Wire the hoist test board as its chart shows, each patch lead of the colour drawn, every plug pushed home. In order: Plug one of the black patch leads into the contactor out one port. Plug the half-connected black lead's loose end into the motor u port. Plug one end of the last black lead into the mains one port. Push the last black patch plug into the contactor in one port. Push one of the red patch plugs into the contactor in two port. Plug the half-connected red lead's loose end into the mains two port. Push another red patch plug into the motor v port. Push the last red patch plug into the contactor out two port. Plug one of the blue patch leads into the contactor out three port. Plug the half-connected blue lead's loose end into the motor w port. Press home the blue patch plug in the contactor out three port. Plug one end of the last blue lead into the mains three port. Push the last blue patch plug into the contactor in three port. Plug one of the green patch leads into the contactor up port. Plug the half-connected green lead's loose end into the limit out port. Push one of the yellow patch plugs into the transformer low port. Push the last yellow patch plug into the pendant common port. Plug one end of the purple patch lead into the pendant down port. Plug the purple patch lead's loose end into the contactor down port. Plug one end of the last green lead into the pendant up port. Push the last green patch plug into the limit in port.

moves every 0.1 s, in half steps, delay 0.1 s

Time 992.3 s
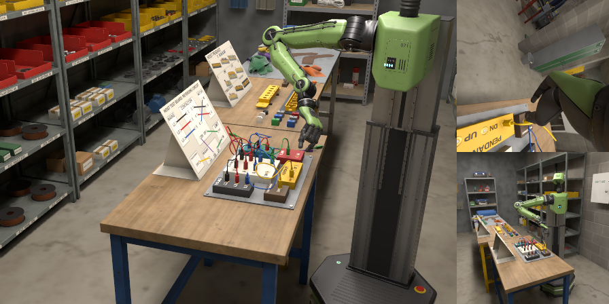C524 R572684685467591474553495416012t515528624i515567625m506543574r490540566e544603772

R521486494525488481500
R522488495528490480500
R525490499528492480500
R526492502528494480500
R527494504526498479500
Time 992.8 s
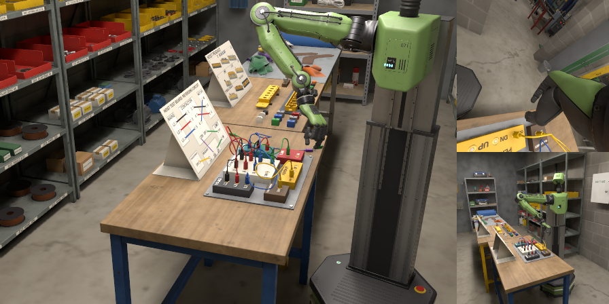C524 R579681685486599495561505421012t515528624i515567625m506543574r490540566e533579740

R524494505525500477500
R523494507523500476500
R523494507519502474500
R521492508514504471500
R516490508510506469500
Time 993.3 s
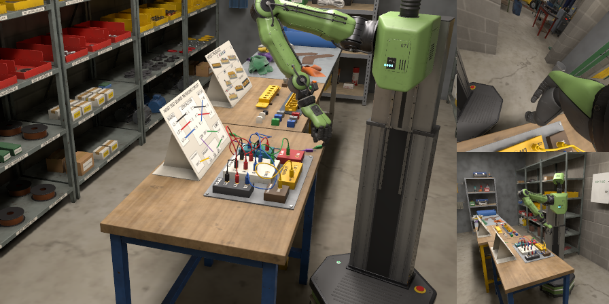C524 R586679687509599514561506421012t515528624i515567625m506543574r490540566e534571726

R513490506504506469500
R511488505498506468500
R507488504493506472500
R503490504491506478500
R502494501491504482500
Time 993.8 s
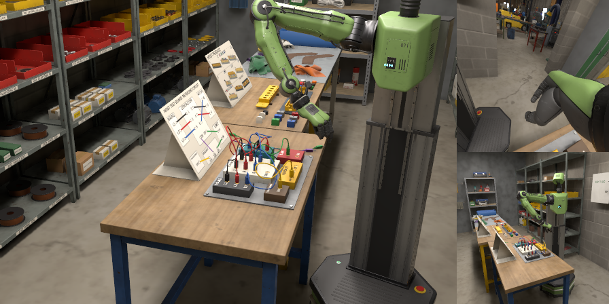C524 R589676688535593511556489418012t515528624i515567625m506543574r490540566e533577737

R502494501493504488500
hold
hold
hold
hold
hold
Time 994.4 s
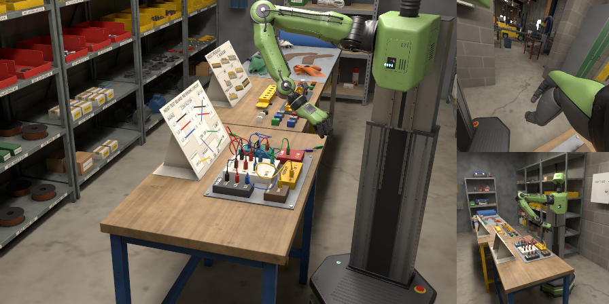C524 R589676688540591508554483418012t515528624i515567625m506543574r490540566e533580741

B500500497
B500500487
B500500472
B500500456
B500500444
B500500434
